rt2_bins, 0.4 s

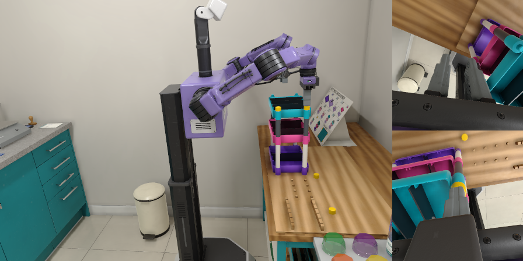R 492 -14 1184, 1 1 -100, 0 -100 -1, 0. L 437 361 1218, 0 -1 -100, 24 -97 1, 25. Base. Camera 232 -1342 1550, -17 93 -33, 98 15 -9

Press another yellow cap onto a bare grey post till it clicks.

0 128 128 136 128 128 128 255 128 128 128 128 128 128 188 128 128 128
